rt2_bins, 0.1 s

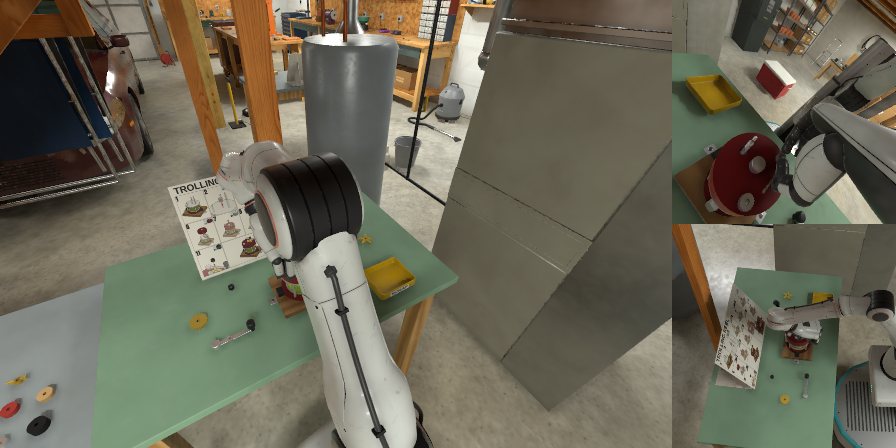R 494 -92 138, -4 -1 -100, -97 -25 4, 1, tips 25 50 154, 26 82 157, 9 61 102, -14 57 91, -30 56 82. Base. Camera 13 108 722, 64 -43 -63, -56 -83 0

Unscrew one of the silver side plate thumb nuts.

0 128 128 129 128 128 171 255 128 129 128 128 128 128 128 129 126 128 128 126 128 129 126 128 128 128
